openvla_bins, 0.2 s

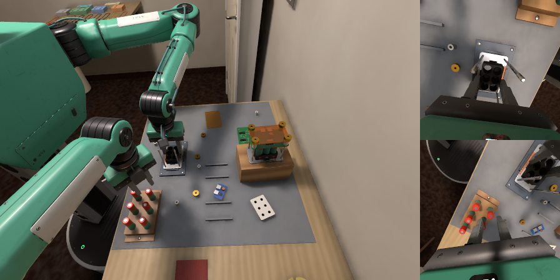R -185 127 554, 9 66 75, 73 -55 40, 31. L -135 36 715, 7 66 75, -100 5 4, 45. Base. Camera 592, -7 -66 -75

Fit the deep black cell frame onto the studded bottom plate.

128 131 132 128 127 131 72 127 128 128 128 128 128 129 128 128 128
